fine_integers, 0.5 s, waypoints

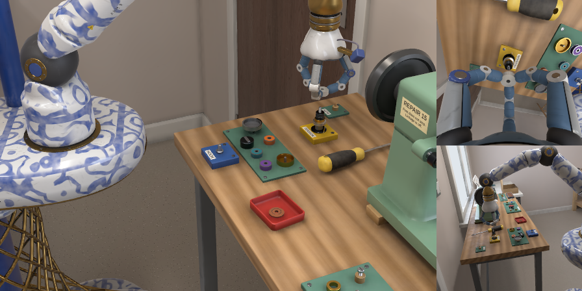R 604 -16 102, 1 0 -100, -100 -6 -1, 20, tips 0 -21 132, 16 9 132, -13 7 132. Base. Camera 306 -1210 738, 6 85 -53, 100 -8 -3
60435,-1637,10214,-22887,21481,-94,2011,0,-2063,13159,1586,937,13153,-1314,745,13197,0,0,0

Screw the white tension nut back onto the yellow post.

60321,-1347,8629,-22887,21481,-95,516,0,-1275,12658,477,153,12353,-125,96,12308,1,6,0
